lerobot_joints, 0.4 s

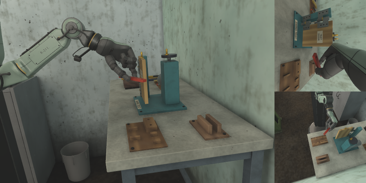R joints -15 -14 136 -6 -68 -50, 507 67 190, 52 -43 -74, 64 76 0, 5, tips 20 39 148, 21 73 150, 8 53 76, -13 51 68. Torso joints 764. Camera 627 -657 339, -13 95 -27, 99 11 -8
{"j1.pos": -14.7, "j2.pos": -14.0, "j3.pos": 135.9, "j4.pos": -5.7, "j5.pos": -68.2, "j6.pos": -50.4, "grip.pos": 4, "thumb_x.pos": 19.9, "thumb_y.pos": 39.0, "thumb_z.pos": 148.0, "index_x.pos": 21.1, "index_y.pos": 72.8, "index_z.pos": 150.0, "middle_x.pos": 8.2, "middle_y.pos": 53.4, "middle_z.pos": 75.8, "ring_x.pos": -13.4, "ring_y.pos": 50.9, "ring_z.pos": 67.8, "t1.pos": 764.4}

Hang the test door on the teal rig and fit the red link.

{"j1.pos": -12.8, "j2.pos": -13.5, "j3.pos": 139.4, "j4.pos": 4.0, "j5.pos": -70.2, "j6.pos": -60.0, "grip.pos": 0, "thumb_x.pos": 20.8, "thumb_y.pos": 47.8, "thumb_z.pos": 145.7, "index_x.pos": 22.4, "index_y.pos": 65.0, "index_z.pos": 147.5, "middle_x.pos": 8.1, "middle_y.pos": 53.4, "middle_z.pos": 75.7, "ring_x.pos": -13.4, "ring_y.pos": 50.6, "ring_z.pos": 68.0, "t1.pos": 764.5}
